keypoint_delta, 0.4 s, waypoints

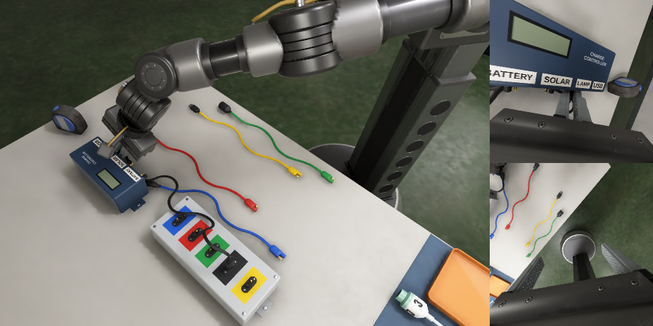R 32 323 726, 0 100 0, -22 0 98, 110. L -263 615 488, -46 87 15, -66 -45 59, 8. Camera 660, 3 80 60, 100 -3 0

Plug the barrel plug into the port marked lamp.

R501500501499499499499499499 L500500500490494509510507491
